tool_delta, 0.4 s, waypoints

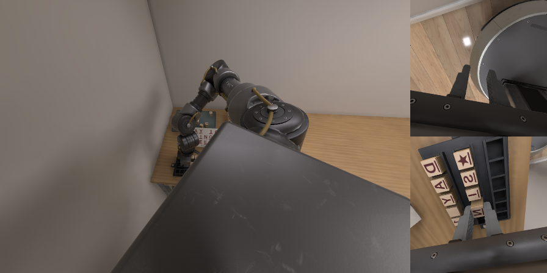R -101 673 336, -14 99 1, -7 0 -100, 19. L -154 1093 -277, 0 100 -1, 53 0 85, 30. Base. Head -58 53. Camera 1573, 0 79 61, 100 0 0

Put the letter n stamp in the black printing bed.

R502499511500500500490 B500500500
